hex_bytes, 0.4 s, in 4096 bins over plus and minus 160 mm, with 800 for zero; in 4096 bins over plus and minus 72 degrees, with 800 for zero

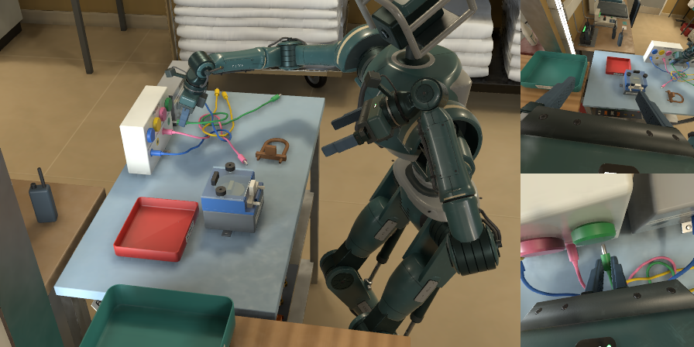R -280 1121 1792, -35 93 7, 19 0 98, 14. L 117 787 1177, -85 51 15, 24 12 96, 110. Base. Camera 1189, -2 60 80, 100 4 0

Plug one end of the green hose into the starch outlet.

8BF7FF84C8027FA801FF2800800800800800800000800800800
